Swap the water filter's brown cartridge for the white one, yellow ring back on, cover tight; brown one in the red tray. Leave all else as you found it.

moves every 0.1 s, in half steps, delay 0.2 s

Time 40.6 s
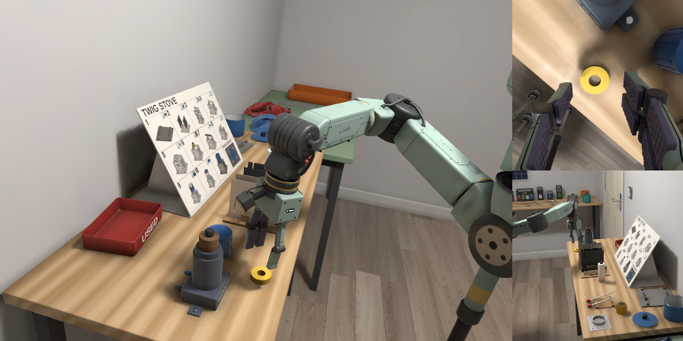C524 R514608393484599500452492587057e590552454

R496422501494526530500e529510514
R491428497492526529500
R484434490492524529500
R472450482489524530500
R462466474489524530500
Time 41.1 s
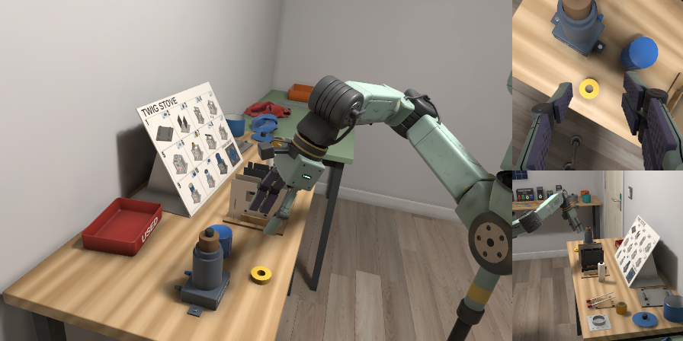C524 R512588392459591501476488596057e597550456

R449484463488522530500e473502493
R441498456486520529500e447530494
R437508455486520529500e439536492
R439516462487518525500e449522489
R450530474492510518500
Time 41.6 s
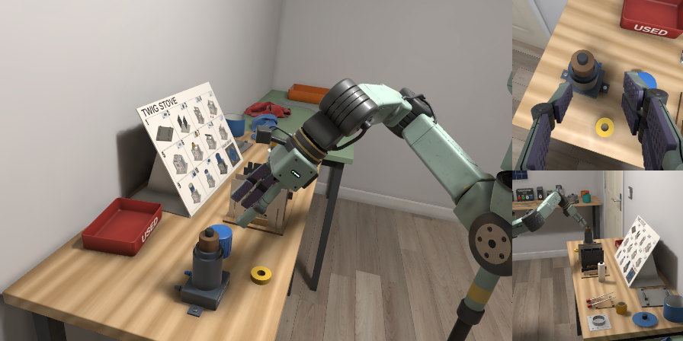C524 R499584383437578502498496600057e589553454

R460540488495504509500
R469544498
R477540500500500500474
R487526500
R496510501
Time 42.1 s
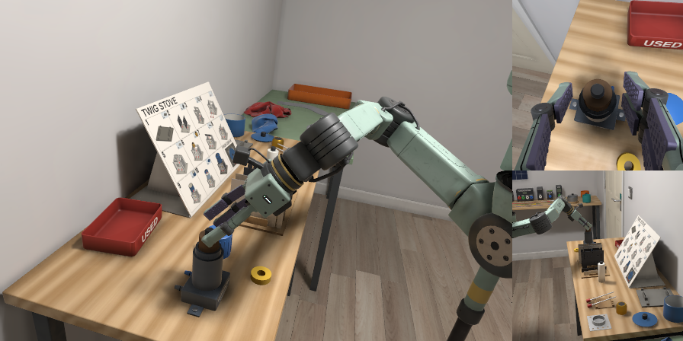C524 R489594380432573502503501600057e582557453

R499502502
hold
hold
hold
hold
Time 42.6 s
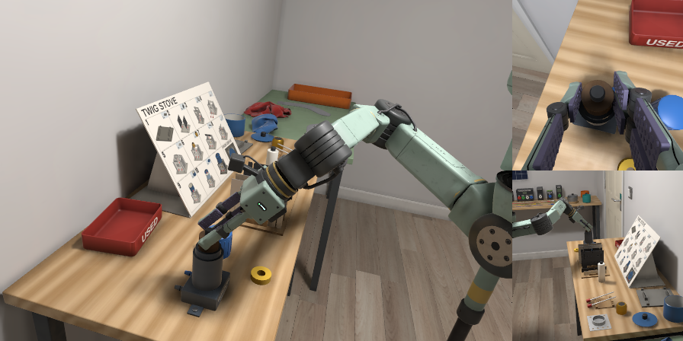C524 R488595380431573502503500600035e581558453

R500476500
R500448500
R500424500
R500414500
R496412505
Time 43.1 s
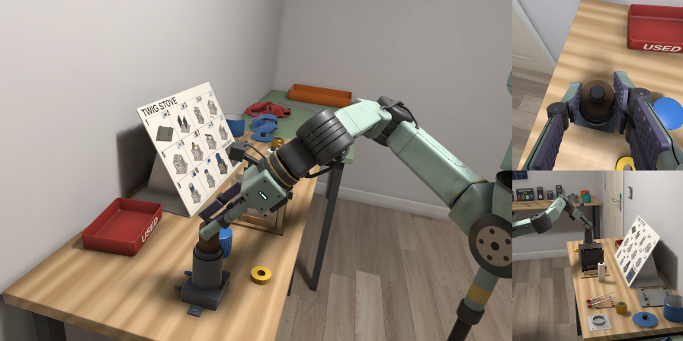C524 R488586380432573502503500600035e582554452

R485416512499502502500e489486488
R459444532499504502500e472516490
R433474553500506500500e470524494
R417494568500508500500
R414498570499508502500
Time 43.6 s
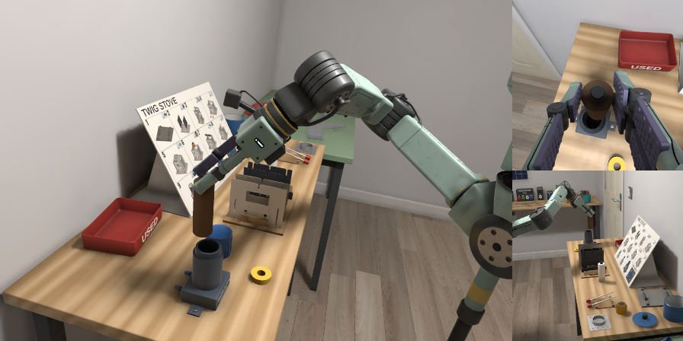C524 R480569386432573503505501600035e578553449

R414500570501508503500
R412500569501508503500
R414500570502508501500
R414500572500508500500
R414502570499508502500
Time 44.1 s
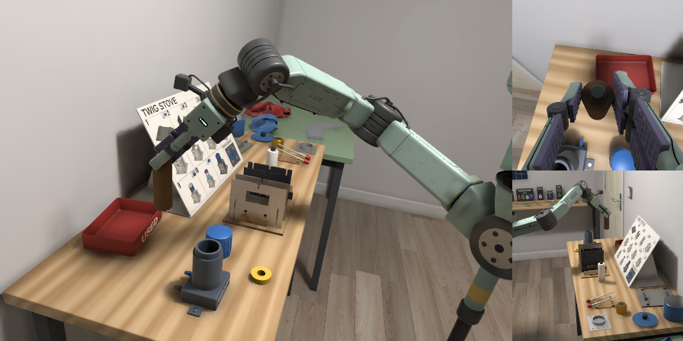C524 R458569404433573508512500599035e571555445

R414508570501510503500
R421526563501510503500
R430548554501510503500
R454576535501510503500
R480598516501510503500
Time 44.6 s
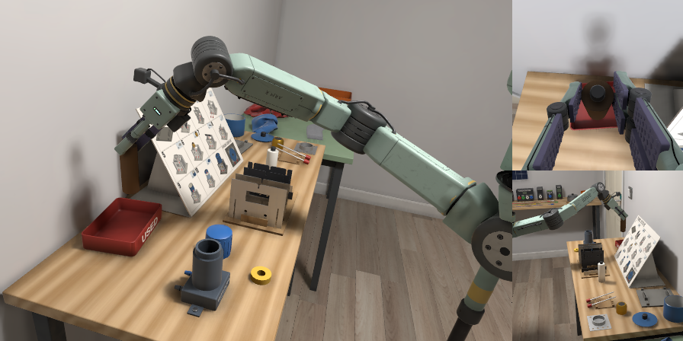C524 R437574421433574513520501598035e560559437

R496602505
R499596502
R501574498
R501550498500502500500
R502526501
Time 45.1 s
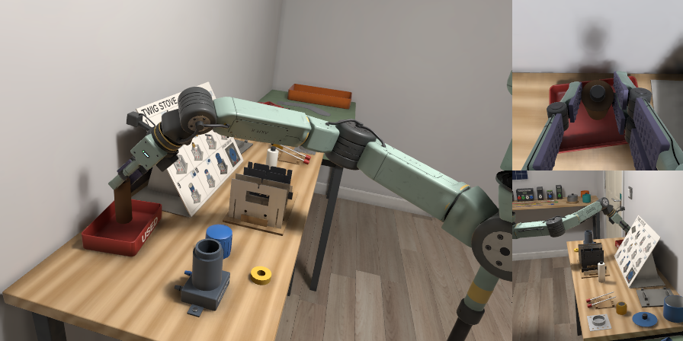C524 R434598423433573516524501597035e560570441

R500514500500500500522
hold
R500502500
hold
hold
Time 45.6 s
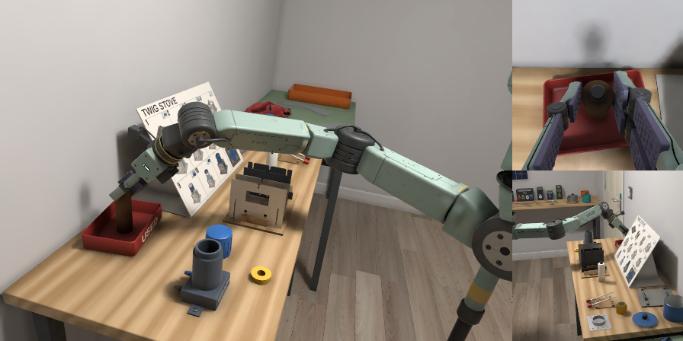C524 R434601423433572517525500597035e560572441

hold
hold
hold
hold
R512476496500500500503
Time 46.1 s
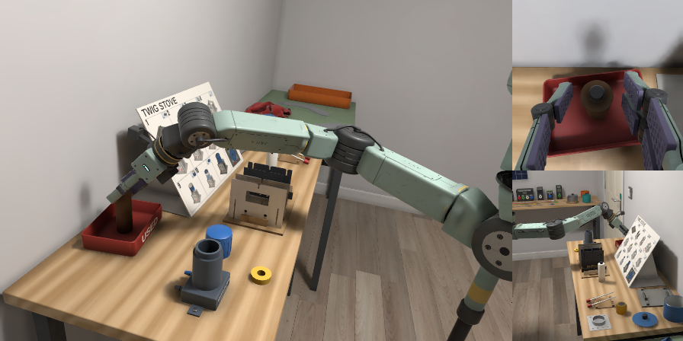C524 R434602423433573517525500597057e560572441

R528452493
R548430496500502500500
R564430503499504497500
R583446518499510497500
R597466532499514497500
